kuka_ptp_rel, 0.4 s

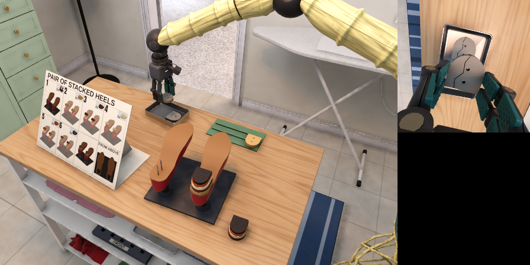R joints 113 27 17 54 -29 -63 23, 950 -501 978, -1 1 -100, 46 89 0, 55. Torso joints 709. Base. Camera 582 482 1693, 16 -73 -67, -98 -21 -1

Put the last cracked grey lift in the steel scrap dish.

PTP_REL {A1 -3.62, A2 0.08, A3 1.17, A4 -4.38, A5 0.39, A6 -0.64, A7 -4.90}
GRIP(49.3)
